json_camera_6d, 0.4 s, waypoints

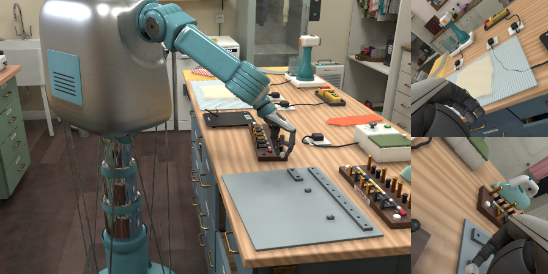R 256 51 1395, -4 98 18, 96 9 -26, 4, tips 15 34 124, 16 63 126, 7 44 66. L -230 -340 1943, 1 93 37, -84 21 -50, 60, tips 15 -9 125, 21 -84 126, 4 -85 125. Base. Camera 632, 0 -93 -37
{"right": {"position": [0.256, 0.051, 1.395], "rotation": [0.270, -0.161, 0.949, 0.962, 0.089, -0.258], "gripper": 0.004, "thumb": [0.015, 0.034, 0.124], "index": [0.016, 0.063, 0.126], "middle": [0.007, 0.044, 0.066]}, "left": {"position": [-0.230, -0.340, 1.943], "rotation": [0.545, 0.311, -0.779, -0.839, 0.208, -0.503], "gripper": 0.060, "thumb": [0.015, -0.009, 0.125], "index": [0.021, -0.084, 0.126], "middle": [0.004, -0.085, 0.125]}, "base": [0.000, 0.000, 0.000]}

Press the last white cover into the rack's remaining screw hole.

{"right": {"position": [0.213, 0.029, 1.459], "rotation": [0.463, -0.131, 0.877, 0.883, 0.146, -0.445], "gripper": 0.000, "thumb": [0.015, 0.040, 0.123], "index": [0.016, 0.057, 0.124], "middle": [0.007, 0.045, 0.066]}, "left": {"position": [-0.230, -0.340, 1.943], "rotation": [0.544, 0.311, -0.779, -0.839, 0.208, -0.503], "gripper": 0.060, "thumb": [0.015, -0.009, 0.125], "index": [0.021, -0.084, 0.126], "middle": [0.004, -0.085, 0.125]}, "base": [0.000, 0.000, 0.000]}
